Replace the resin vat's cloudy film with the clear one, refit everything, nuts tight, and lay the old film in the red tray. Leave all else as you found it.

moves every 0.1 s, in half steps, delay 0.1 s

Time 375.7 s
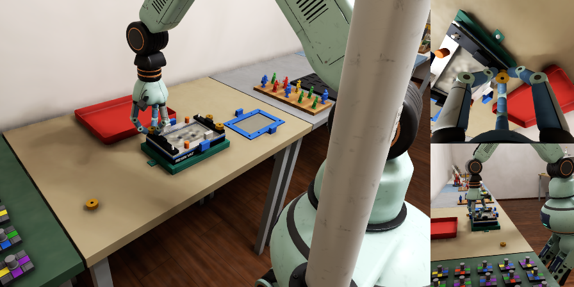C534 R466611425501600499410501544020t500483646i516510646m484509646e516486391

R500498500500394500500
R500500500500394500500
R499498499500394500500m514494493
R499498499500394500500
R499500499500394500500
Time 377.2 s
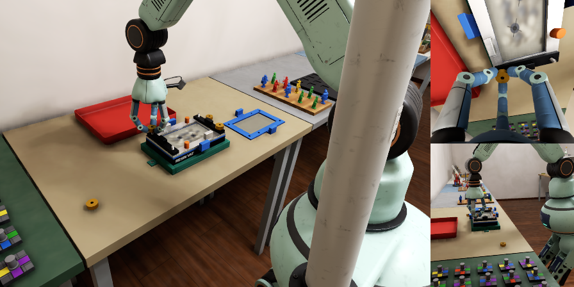C534 R466610425501600499497499400020t500483646i516509646m485510646e517485390

hold
R492488494500510500500
R477476486500524500500
R449478473500552500500
R426488462500578500500
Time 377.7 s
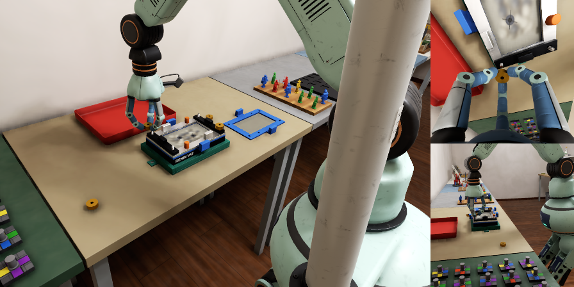C534 R463606423501600500483500401020t500483647i516509646m485509646e517484389

R411496454500594500500
R407500449500602500500
R407500449500606500500
R404502449500606500500
R405512450499606501500
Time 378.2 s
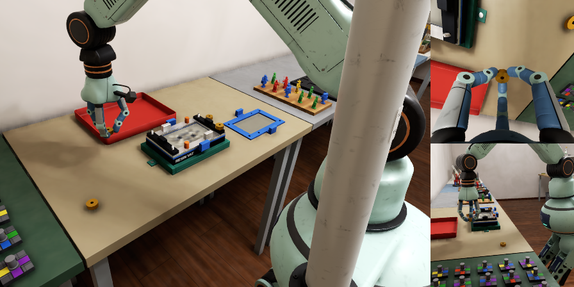C534 R438606410502600500411502454020t500483647i516509646m485509646e505492384

R411526454499604501500
R433552463500602500500
R456574478501596501500
R478572490501570501500
R495560497501544501500
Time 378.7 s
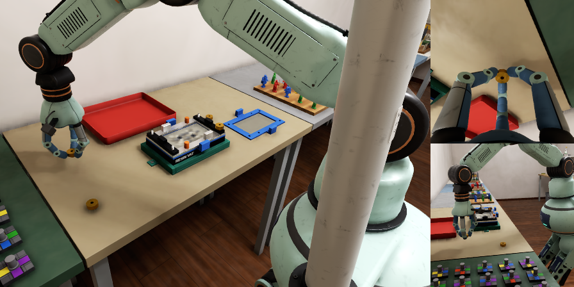C534 R419619400502600499410502544020t500483647i516509646m485509646e491509379

R500544500501524501500
R500530500
R501516501499500501500i488492494m511492493
R501504501
hold
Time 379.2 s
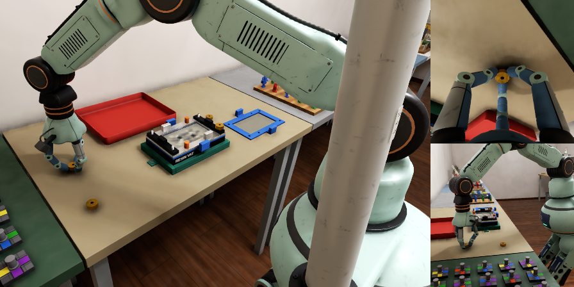C534 R419627400501600499418502557020t500483647i516509646m485509646e488516380

hold
Rt500506497i494496497m506496497
R500500500t500499500i499500500m500500501
Rt500498500i502501500m498501500
R500500500t500496500i504502500m497502500
Rt500492500i507504500m493504500
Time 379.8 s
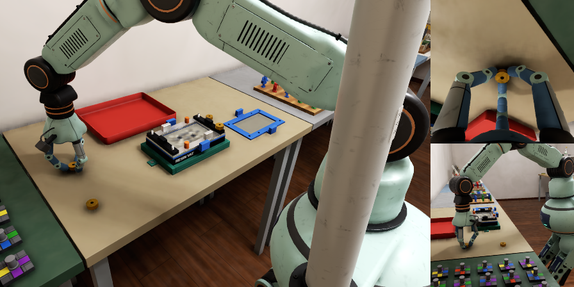C534 R419627400501600499418502557023t500481647i518510647m483510646e488516380

hold
Ri503502500
hold
hold
R500498500
hold
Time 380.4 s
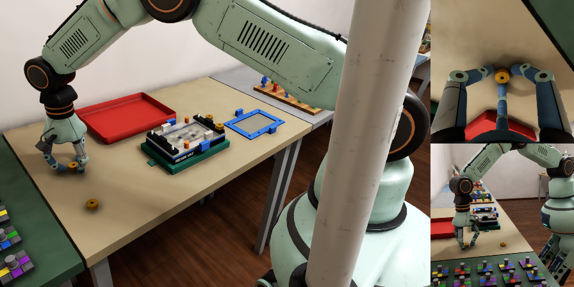C534 R419627400501600499418502557038t500473647i524513646m477514646e488516380

hold
hold
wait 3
R500486500t500503499i498499499m502498499
R500472500500502500500t500506498i493496498m507496498
R503458500500516500500t500502499i498499499m502499499
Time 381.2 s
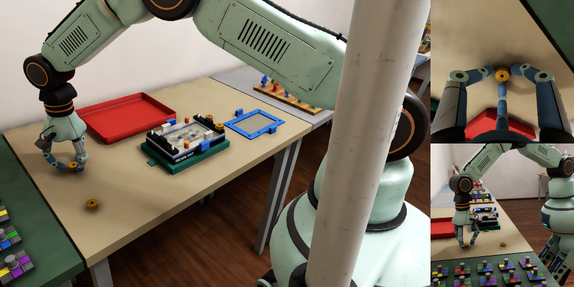C534 R419625400501600499418501557036t500475646i523513646m478513646e488515380

R507448502500532500500t500505499i494497498m506497498
R522436510500552500500t500500501i500500501m500500501
R543432518501570499500t500504499i495497499m505497499
R568446528501580499500t500497501i503502502m497502502
R587472535500582500500
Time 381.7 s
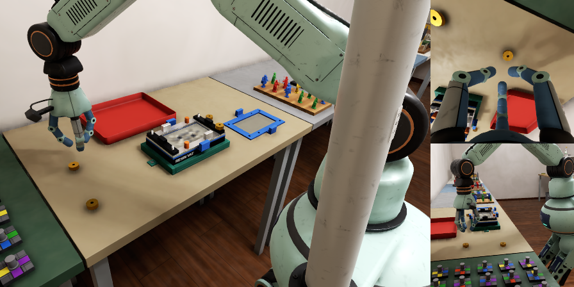C534 R426609403501600500452500588024t500479645i517509645m483510645e495503380

R595488538499584499500
R595498538499584499500
R595500538500584500500
R595500538501582499500
R595500538500584497500
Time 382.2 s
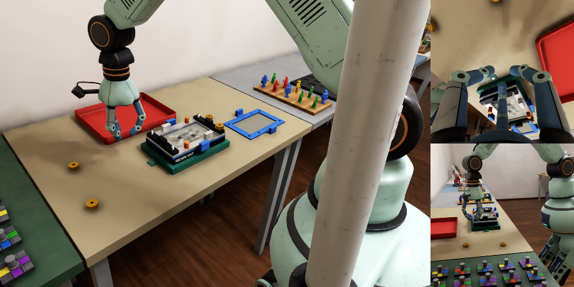C534 R452607414500600500530500595032t500476646i521512647m479512647e510487384

R595500538499584499500
R598500538500584500500
R598500538501584499500
R597500540500584497500
R595500538500582497500
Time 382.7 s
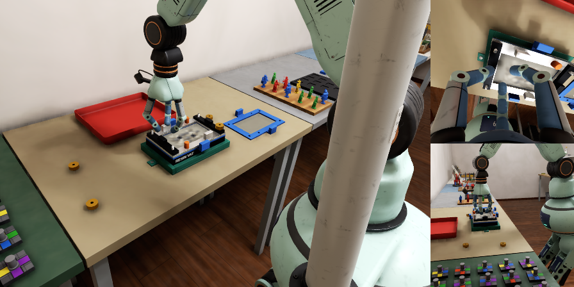C534 R479607424500600500590500544032t500476646i521512647m479512647e523479388

R595500538501582499500
R597498540501584499500
R594500540500582500500
R587500535500574500500
R569500527500560497500
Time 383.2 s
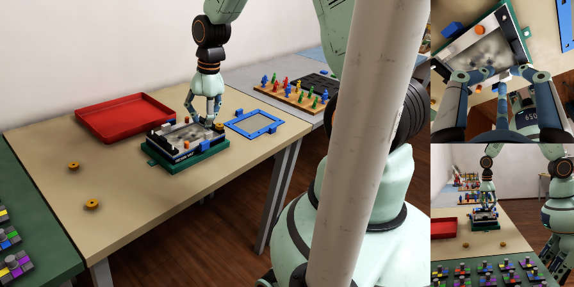C534 R508606436500600499592500461032t500476646i521512647m479512647e537474392

R550500520500544497500
R526500511501522499500
R508500503501508499500
R500500500
hold
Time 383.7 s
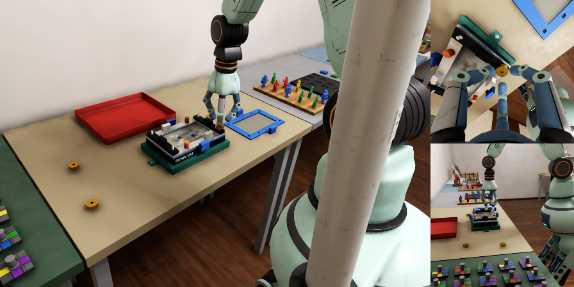C534 R515606438501600500582499442032t500476646i521512647m479512647e540473393

hold
hold
hold
R500512500500520500500t500502500i497498499m503498499
R500524500500538500500t500505498i492496497m508495497
R500524500500528500500t500502499i497498499m503498499
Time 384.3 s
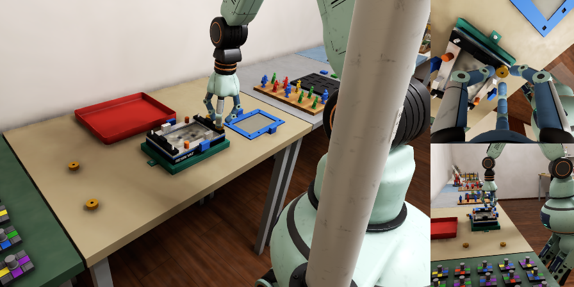C534 R515608438501600500575499434029t500477646i519511646m481511646e539474394

R500520500t500499501i502501501m498501501
R500512500m495502502
Ri503502501m497502501
hold
hold
hold
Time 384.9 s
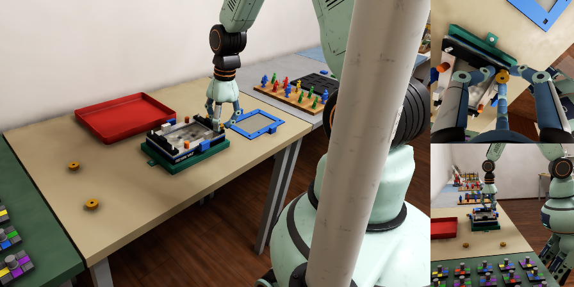C534 R515612438501600500570499428031t500477647i520512647m480512647e538476396

Rt500506500i496498500m504497500
R499500501500498500500
R499500501500496500500t500506500i496498500m504497500
Rt500500499i496497500m505497500
R500502500500498500500t500502499i499499499m502499499
R500502500500488500500t500507497i493496496m507496496
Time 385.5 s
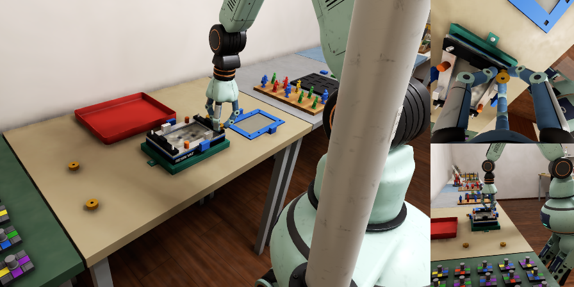C534 R514612439501600500571499430022t500481647i517509647m483509648e538476396

R500500500500448500500t500513495i487493493m513493493
R500500500500406500500t500515493i484491491m517491490
R501500499500386500500i485490492
R501500499500384500500t500513494m518493491
R500498500499386499500i486489492
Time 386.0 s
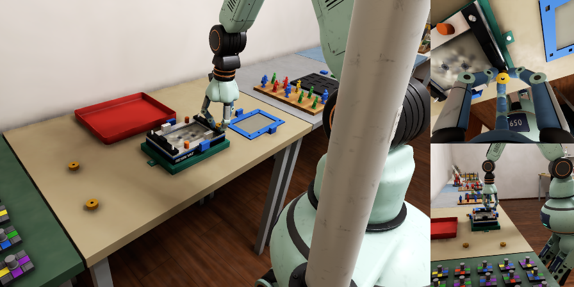C534 R514612438501600500600499493019t500484646i515510646m483507646e538476396

R501498501499382499500
R501500501500384500500
R501498501500384500500
R501498501500382500500
R500500503499382501500
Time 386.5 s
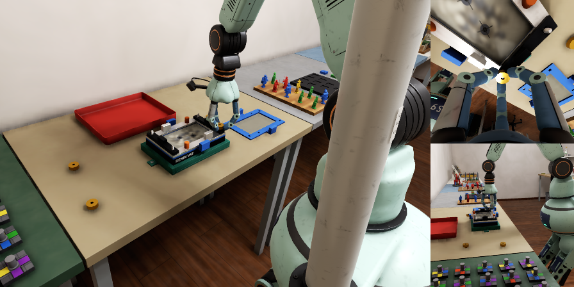C534 R514612438501600500551500586019t500483646i515510646m484508646e538476396

R500498503500382500500
R500498503500384500500i486489492m518495492
R499500501500384500500
R499498501500382500500
R497498503500382500500
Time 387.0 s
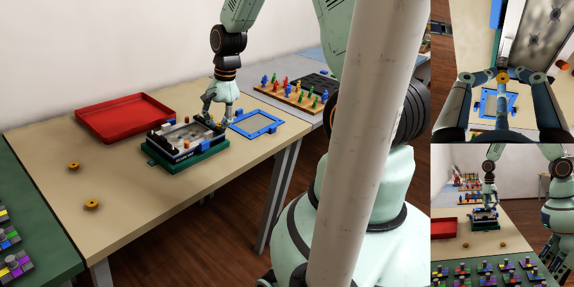C534 R515612438501600499445501584019t500483646i515509646m484508646e538476396

R497500503500382500500
R499500501500386500500
R497498500500386500500
R497498500500382500500
R497500500500384500500
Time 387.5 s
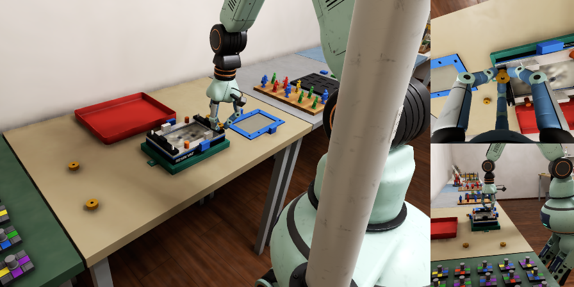C534 R515612439501600499401501488019t500483647i516509646m484508646e538476396

R497500500500382500500
R499498499500382500500
R499498499500382500500
R499500499500382500500
R499500499500384500500
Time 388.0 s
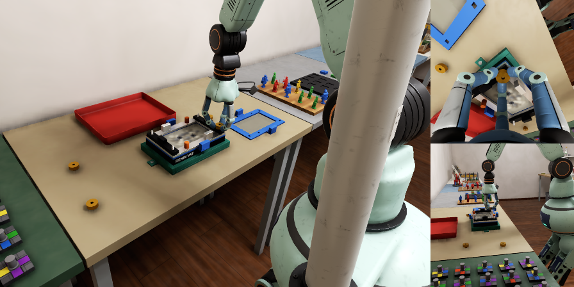C534 R514612439501600499467500405019t500483647i516509646m485508646e538476396

R500498497500392500500
R500498497500432500500
hold
hold
R500500500
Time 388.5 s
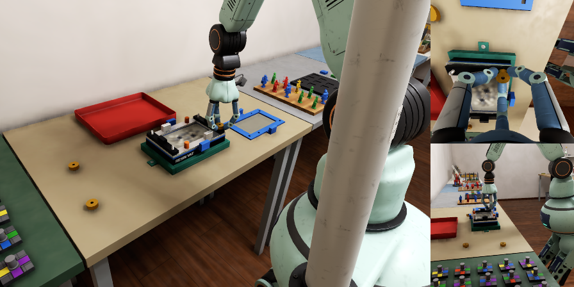C534 R514612439501600500529499404019t500483647i516509646m485508646e538476396

Rt500510496i488492494m513496494
R501498499t500503499i496497498m504498498
R501498499500510500500t500499500i501500500m499500500
R500498500500552500500t500497500i503502500m497502500
R500500500500596500500t500496500i504503500m496503500
R500500500500614500500m497502500
R500500500500618500500t500497500
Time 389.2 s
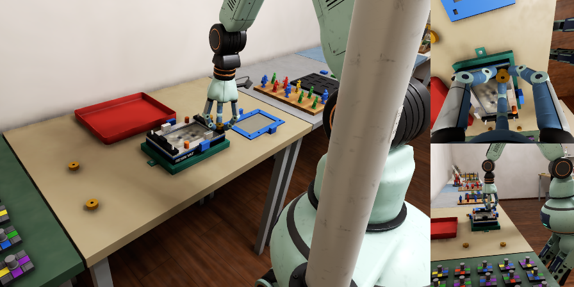C534 R514611438501600500481500402028t500479647i520511647m481511647e538476396

R500500500500618500500t500498499
R500500500500618500500
R500500500500618500500i499500500
R500500500500620500500
R500500500500616500500
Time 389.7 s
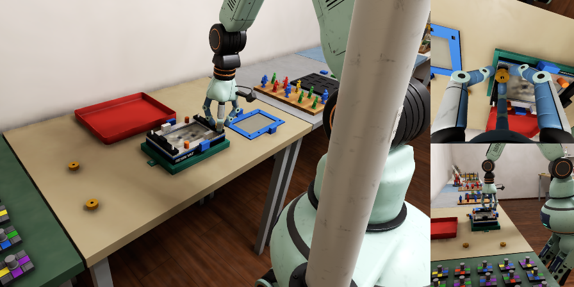C534 R514611438501600499406501465031t500476646i521512647m481511647e538476396

R500500500500616500500
R500500500500620500500
R500500500500618500500
R500500500501616501500
R500500500501616501500
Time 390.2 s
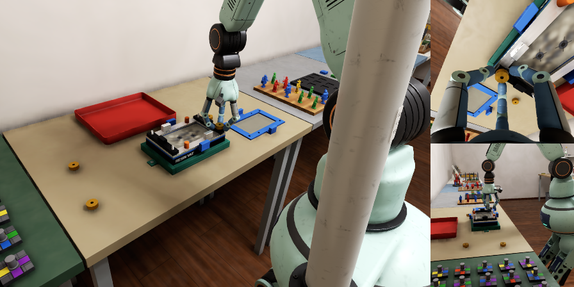C534 R514611438501600499428501569031t500476646i520512647m480511647e538476396

R500500500500618500500
R500500500500620500500
R500500500500618500500
R500500500500618500500
R499500501500616500500i501500500
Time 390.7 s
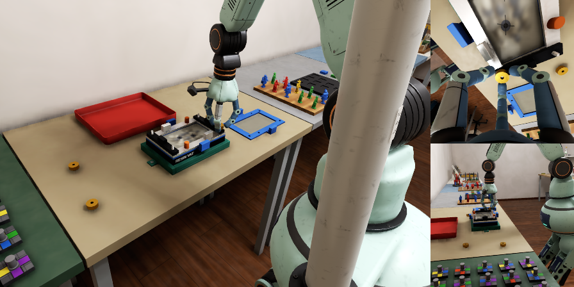C534 R514611438501600499531500595030t500476646i520511647m480511647e538476396

R500500500500618500500
R500500500500618500500
R500500500501620501500
R500500500500618500500
R500500500500616500500
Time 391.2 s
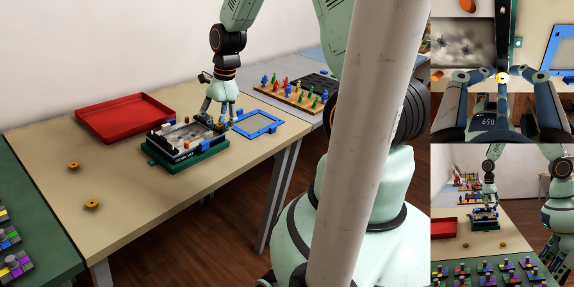C534 R514611438500600499599500513031t500476646i520511647m480511647e538476396

R500500500500618500500
R500500500500608500500
R500500500501568499500
R500500500501524499500
hold
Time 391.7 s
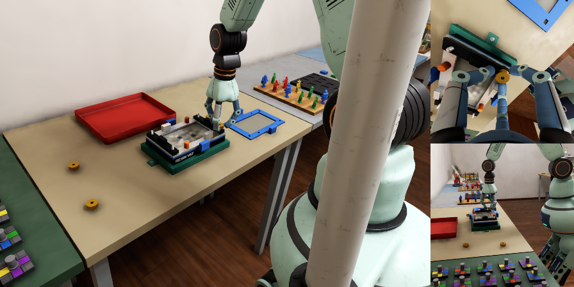C534 R514611439501600500568499427031t500476646i520511647m480511647e538476396

hold
Rt500504500i495498500m504498500
R500502500499498501500
R500502500499496501500t500504500i495498500m505497500
R500502500500496500500t500504500i499500500m505497500
R500500500t500504501m500500499
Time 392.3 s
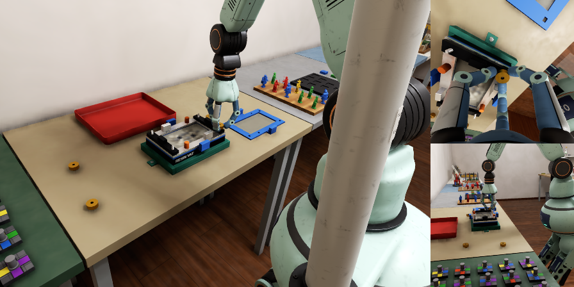C534 R514612438500600499568499427024t500480646i517510647m483510647e538476396

R500500500500488500500t500500499i498499499m502499499
R500502500500448500500t500504497i492495496m508496496
R500502500500406500500t500507496i487492494m513493494
R500500500500388500500i489493495
R500498500500382500500t500508497i488493495m514494494
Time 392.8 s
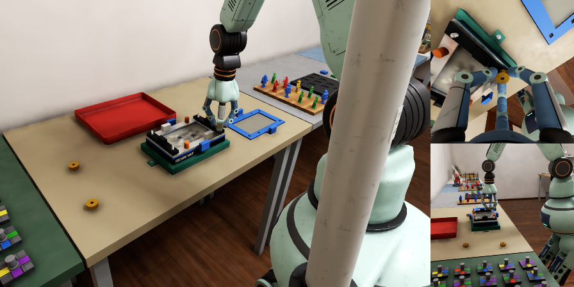C534 R514612438501600499591499458021t500482646i516509646m484508647e538476396

R500498500500384500500t500509496i487493494m515493493
R500500500500382500500t500510496i487492493m516493492
R500500500500384500500
R500500500500382500500
R500500500500382500500
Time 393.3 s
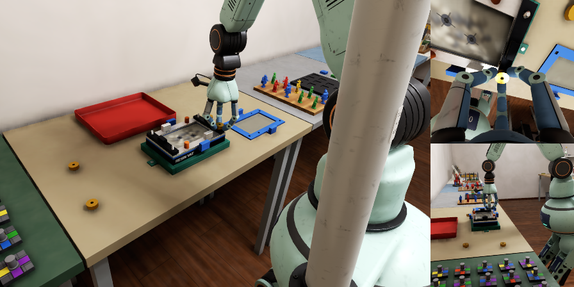C534 R514612438501600499578500563020t500482646i515509646m484508647e538476396

R500500500500382500500
R500500500500382500500
R500498500500382500500
R500500500500384500500
R500500500500382500500
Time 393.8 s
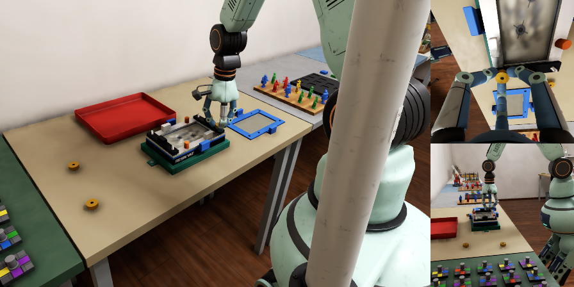C534 R514612438500600500477500597020t500482646i515509646m484508647e538476396

R500498500500384500500
R500500500499384499500
R500500500500382500500
R499498501500384500500
R499498501500380500500
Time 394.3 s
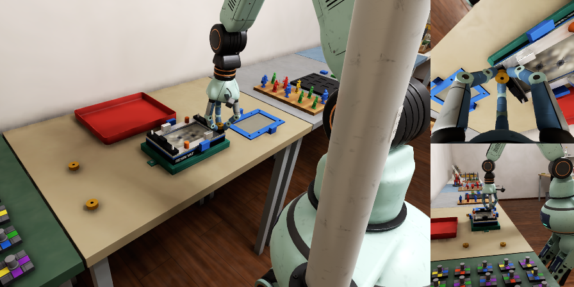C534 R515612438500600499403501523020t500482646i515508646m484508647e538476396

R500500500500382500500
R500500500500382500500
R500498500500384500500
R500500500500382500500
R500500500500384500500
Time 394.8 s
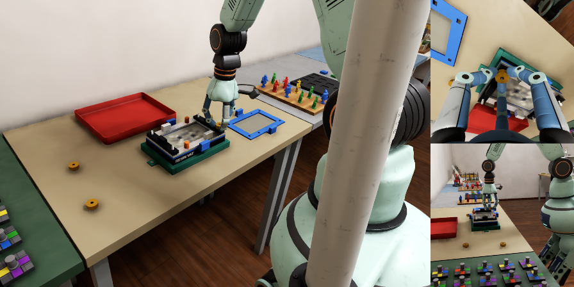C534 R515611438501600499438500422020t500482646i516508646m484508647e538476396

R499498501500384500500
R500498500500390500500
R500500500500430500500
hold
Rt500508496i488495494m513495494
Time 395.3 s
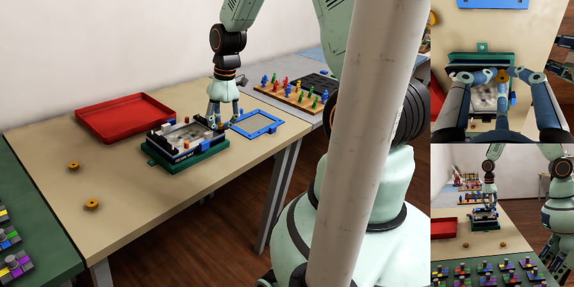C534 R515611438501600499528499404020t500482646i516508646m485508647e538476396

R500500500500500500500t500507497i490496496m511496495
hold
Rt500505498i492497497m508496497
R500498500500502500500t500502499i497499499m503499499
R500498500500510500500t500499500i501500500m499500500
R500500500500552500500t500497500i503501500m498501500
R500500500500596500500t500496500i503502500m497502500
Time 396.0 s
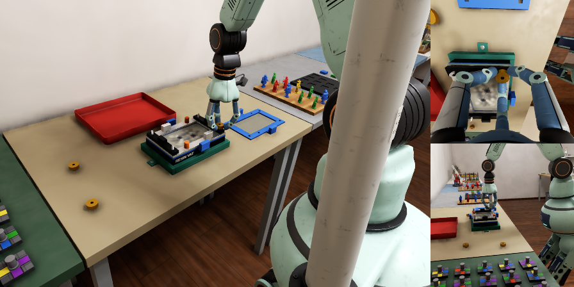C534 R515611438501600499512499401024t500481646i518509647m483510647e538476396

R500500500500614500500i502502499
R500500500500616500500t500499500
R500500500500616500500t500499500m498501499
R500500500500616500500m499501499
R500500500500618500500
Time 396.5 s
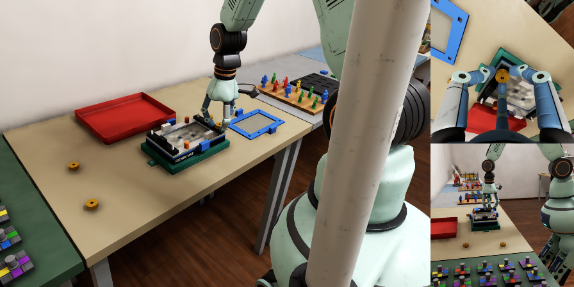C534 R515611438500600499424500435030t500477646i520511646m480511647e538476396

R500500500500620500500
R500500500500618500500
R500500500500618500500
R500500500500616500500
R500500500500618500500
